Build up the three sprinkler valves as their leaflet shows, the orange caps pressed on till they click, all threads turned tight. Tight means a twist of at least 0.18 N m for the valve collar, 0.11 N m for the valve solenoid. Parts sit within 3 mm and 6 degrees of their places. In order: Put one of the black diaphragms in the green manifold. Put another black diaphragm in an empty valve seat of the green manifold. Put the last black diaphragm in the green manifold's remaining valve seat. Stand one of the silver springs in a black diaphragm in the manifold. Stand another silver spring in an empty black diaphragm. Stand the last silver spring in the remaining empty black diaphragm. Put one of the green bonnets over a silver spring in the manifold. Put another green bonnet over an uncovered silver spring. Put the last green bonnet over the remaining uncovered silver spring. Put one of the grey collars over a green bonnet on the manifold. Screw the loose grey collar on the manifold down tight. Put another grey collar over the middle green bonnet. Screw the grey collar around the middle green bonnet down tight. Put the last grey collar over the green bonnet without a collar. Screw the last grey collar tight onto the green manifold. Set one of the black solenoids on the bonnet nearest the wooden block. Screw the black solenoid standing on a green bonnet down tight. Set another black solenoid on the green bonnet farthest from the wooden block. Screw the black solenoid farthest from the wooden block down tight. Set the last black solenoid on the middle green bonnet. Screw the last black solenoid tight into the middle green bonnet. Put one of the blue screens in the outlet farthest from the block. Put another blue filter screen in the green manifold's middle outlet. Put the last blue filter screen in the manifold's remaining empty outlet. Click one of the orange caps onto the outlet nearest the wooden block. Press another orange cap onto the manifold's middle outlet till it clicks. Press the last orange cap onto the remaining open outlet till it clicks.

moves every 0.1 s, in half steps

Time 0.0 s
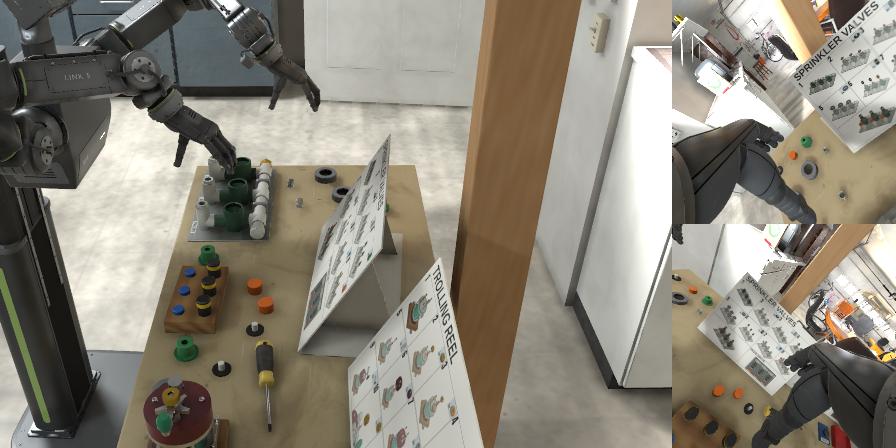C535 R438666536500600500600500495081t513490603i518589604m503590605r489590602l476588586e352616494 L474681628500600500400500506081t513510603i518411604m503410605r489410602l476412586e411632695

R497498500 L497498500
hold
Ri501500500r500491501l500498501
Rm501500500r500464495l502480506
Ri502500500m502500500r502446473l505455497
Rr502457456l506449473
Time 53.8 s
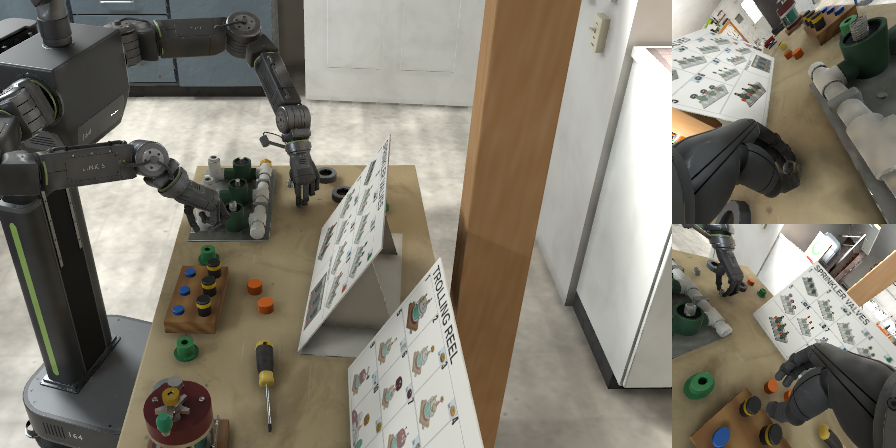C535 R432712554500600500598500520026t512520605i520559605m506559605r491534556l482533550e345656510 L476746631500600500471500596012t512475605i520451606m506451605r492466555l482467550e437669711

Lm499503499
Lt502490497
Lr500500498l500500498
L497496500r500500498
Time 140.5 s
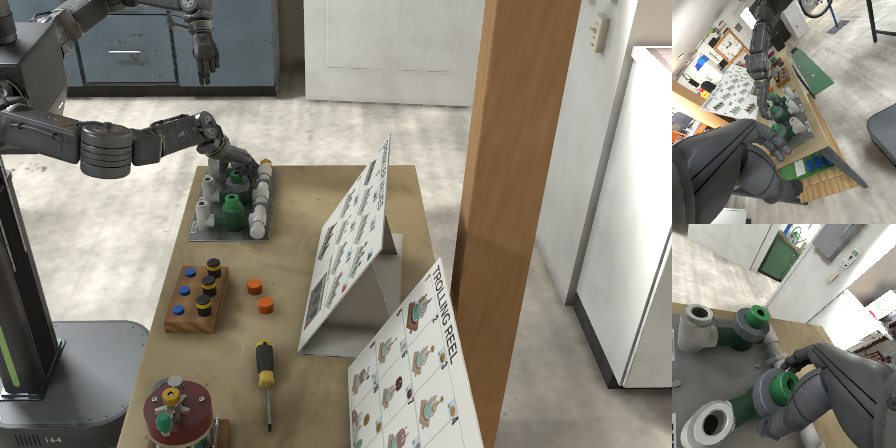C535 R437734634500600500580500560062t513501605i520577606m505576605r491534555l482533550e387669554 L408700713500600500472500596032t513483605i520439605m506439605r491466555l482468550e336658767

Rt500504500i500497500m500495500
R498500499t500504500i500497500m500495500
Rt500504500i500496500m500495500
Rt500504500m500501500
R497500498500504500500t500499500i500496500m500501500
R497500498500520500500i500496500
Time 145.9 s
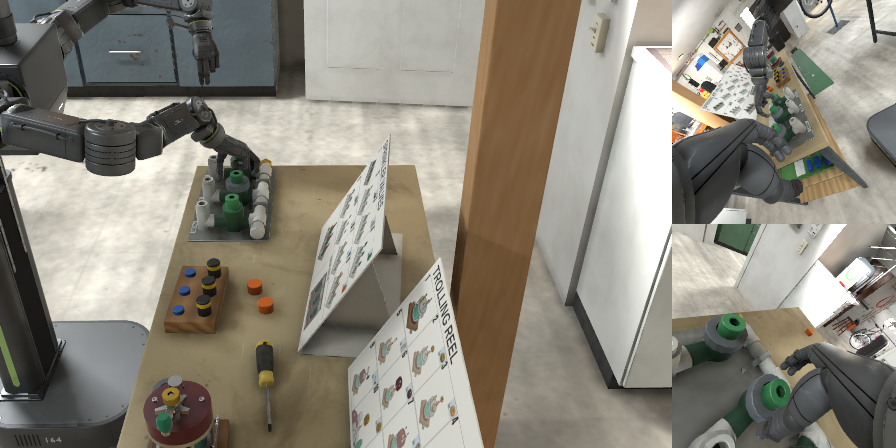C535 R437729634500600499595500532068t512499604i520579606m505580605r492534556l482533550e388669557 L408700713500600500472500596032t513483605i520439605m506439605r491466555l482468550e337659767

hold
R497484498500502500500t500496500i500504500m500504500
R498470493
R496450475500506500500
R495440449500508500500e479466457
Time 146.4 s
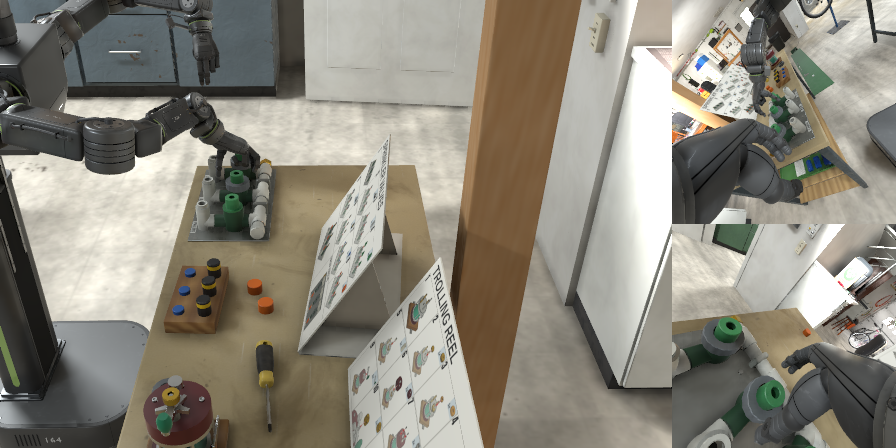C535 R437725633500600499595500531076t512495604i520583606m505583605r492534556l482533550e388667556 L408700713500600500472500596032t513483605i520439605m506439605r491466555l482468550e337659767

R492450412500512500500e464468434
R488466382500512500500e446476411
R486486361500514500500e433492402
R486496353500514500500e423500399
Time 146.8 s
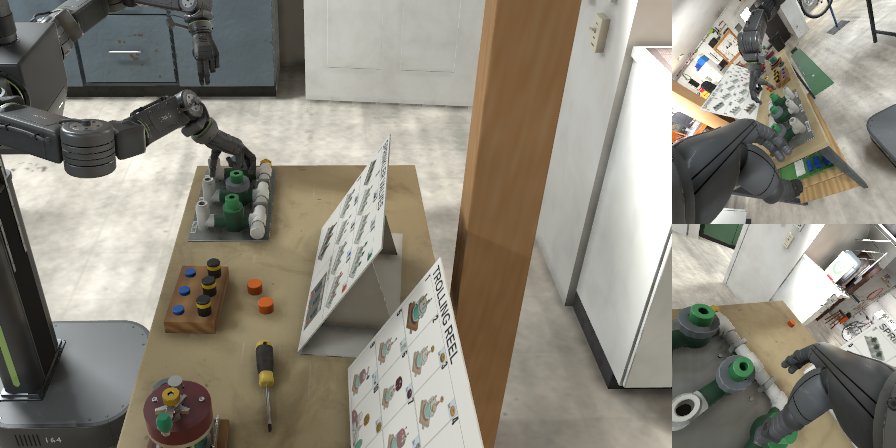C535 R436718617500600500597500524076t512495604i520583606m505583605r492534556l482533550e381663543 L408700713500600500472500596032t513483605i520439605m506439605r491466555l482468550e337658767

R486502351500514500500e419504408
R484506349499514502500e414502415
R484508349499514502500
R486506351500514500500
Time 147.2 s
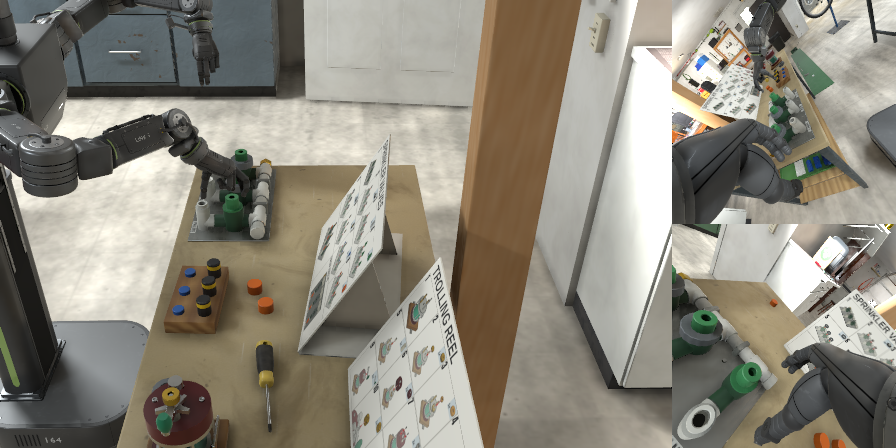C535 R434719594500600500599500517076t512495604i520583606m505583605r492534556l482533550e367664529 L408700713500600500472500596032t513483605i520439605m506439605r491466555l482468550e337659767

R486510351500514500500
R486510351500514500500
R486512351499514502500
R486512351499514502500e418504462
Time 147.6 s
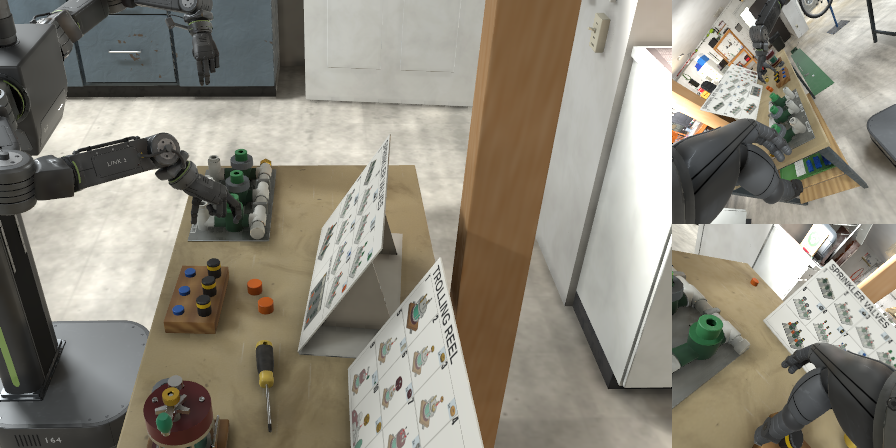C535 R432721570500600500600500509076t512495604i520583606m505583605r492534556l482533550e352666519 L408700713501600500472500596032t513483605i520439605m506439605r491466555l482468550e337659767

R486514351500514500500
R486514351500514500500
R484516352500514500500
R484516352498514499500
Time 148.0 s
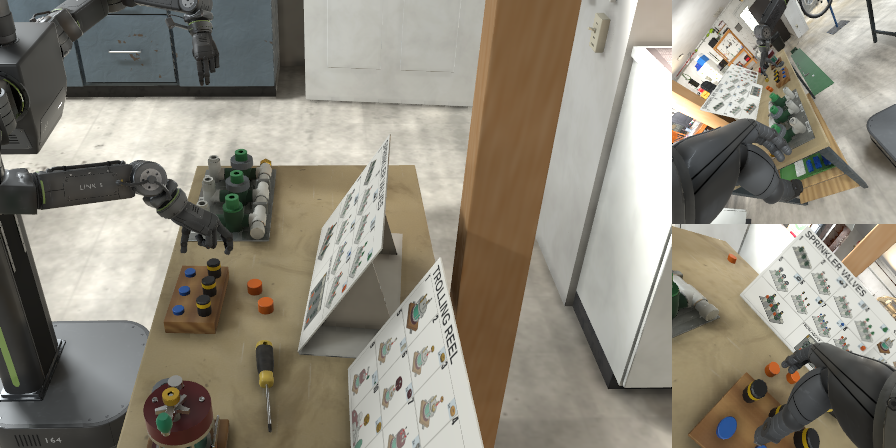C535 R430723546499600501600501502076t512495604i520583606m505583605r492534556l482533550e340667514 L408700713500600500472500596032t513483605i520439605m506439605r491466555l482468550e337658767

R484516352498514499500
R486518351498514499500
R486518351498514499500
R487520352498514499500
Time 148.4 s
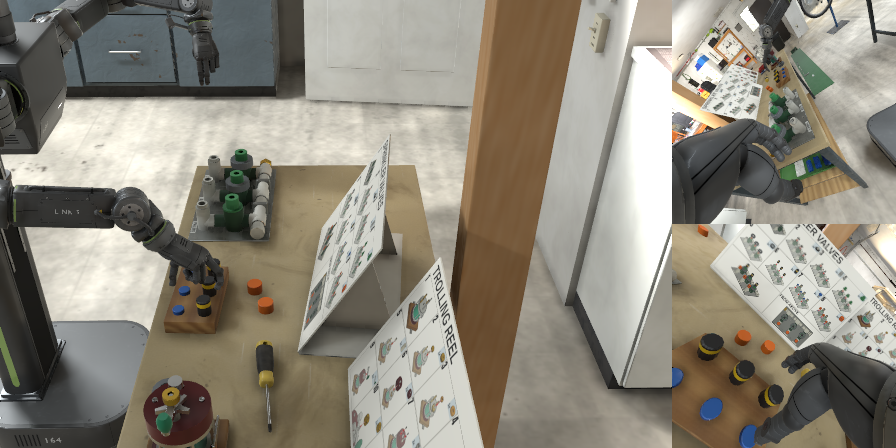C535 R429727522500600500600500495076t512495604i520583606m505583605r492534556l482533550e333668512 L408700713500600500472500596032t513483605i520439605m506439605r491466555l482468550e337658767

R484522352498514499500
R486522353497514500500
R485526355497514500500
R486528356498514499500
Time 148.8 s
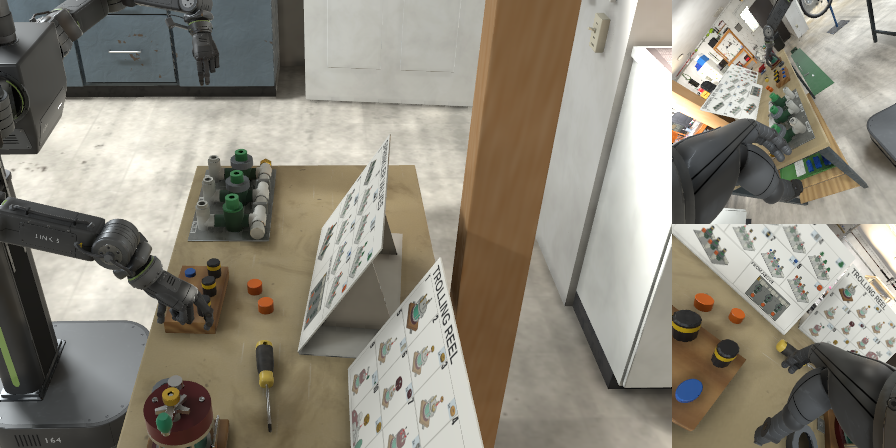C535 R427730499500600500599500487076t512495604i520583606m505583605r492534556l482533550e332669512 L408700713501600500472500596032t513483605i520439605m506439605r491466555l482468550e337658767

R487532362498514499500
R487536372498512499500e555512513
R489534403498510499500
R493528435
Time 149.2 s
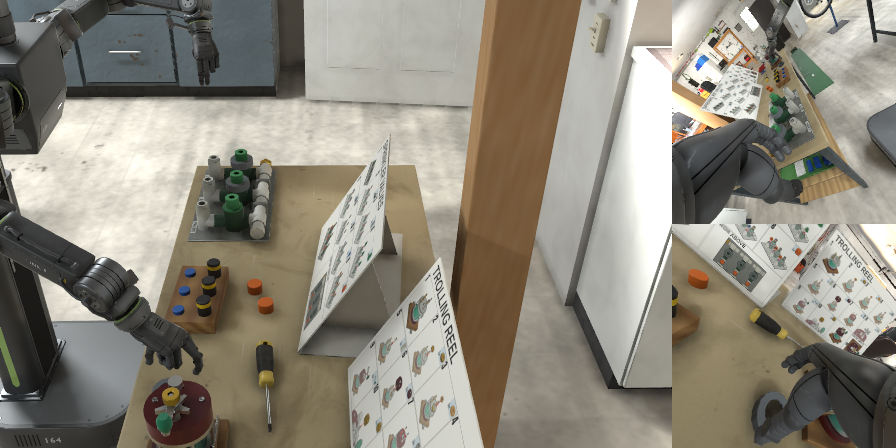C535 R425736478500600501598501481076t512495604i520583606m505584605r492534556l482533550e339671514 L408700713501600500472500596032t513483605i520439605m506439605r491466555l482468550e337658767

R496518468497506500500
R498510486
hold
R499500502498500499500
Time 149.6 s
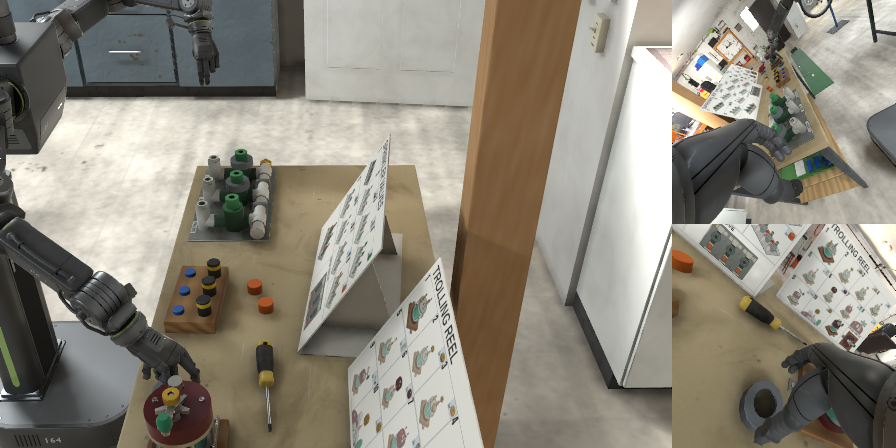C535 R425739474499600500598501478076t512495604i520583606m505584605r492534556l482533550e342672515 L408700713501600500472500596032t513483605i520439605m506439605r491466555l482468550e337658767

hold
R499498502
hold
hold
R490506503t500503500i500498500m500497500
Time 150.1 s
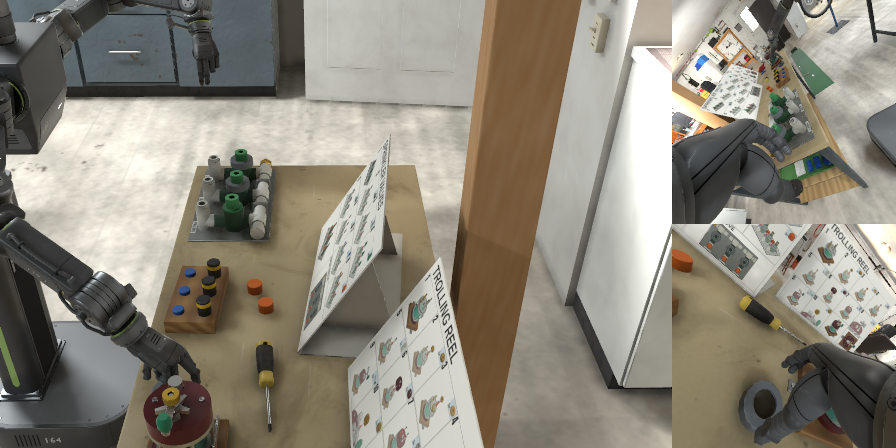C535 R425739474500600500598500478076t512495604i520583606m505584605r492534556l482533550e342672515 L408700713500600500472500596032t513483605i520439605m506439605r491466555l482468550e337658767

R483516503t500505500i500496500m500495500
R483534503t500505500m500495500
R487546501t500504500i500497500m500495500
R494538501t500505500i500497500m500495500
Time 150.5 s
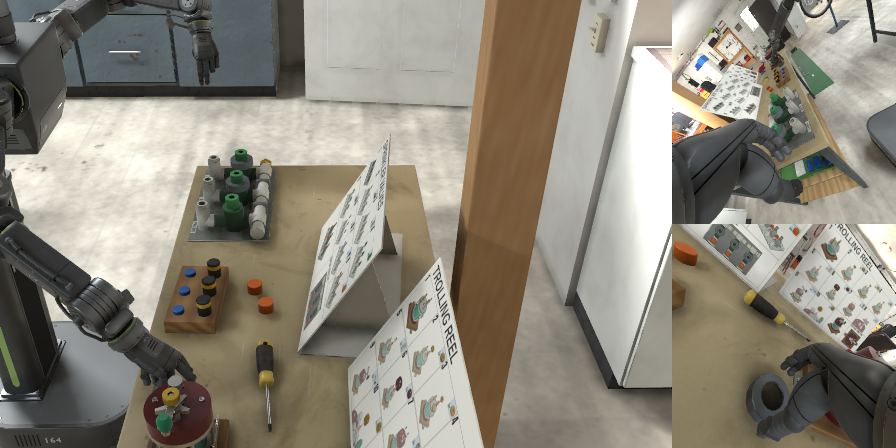C535 R423744474500600500598500479066t512500605i520579606m505578605r492534556l482533550e342673515 L408700713501600500472500596032t513483605i520439605m506439605r491466555l482468550e337658767

R497522500t500505500i500497500m500495500
R499508502t500505500i500497500m500495500
Rt500504500i500497500m500495500
Rt500504500i500497500m500495500
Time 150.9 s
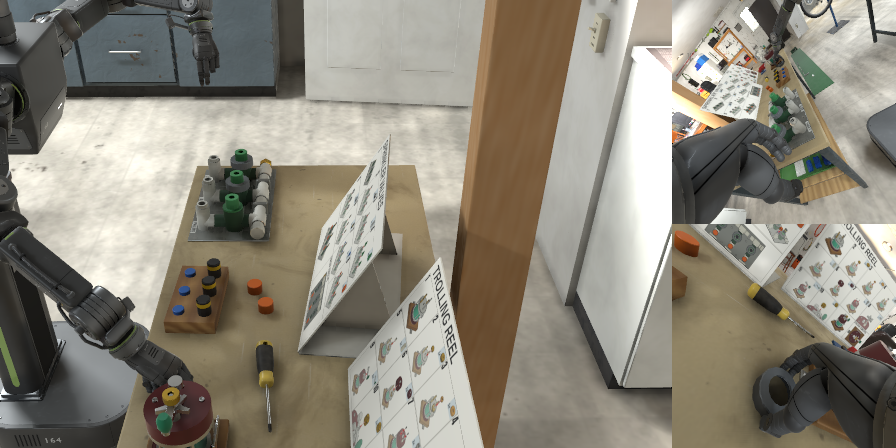C535 R423747474500600500598500479056t512505605i520575606m505572605r492534556l482533550e343675516 L408700713500600500472500596032t513483605i520439605m506439605r491466555l482468550e337658767

Rt500499500i500497500m500501500
Rt500499500i500497500m500501500
Ri500497500
Ri500496500
Rt500505500i500499500m500498500
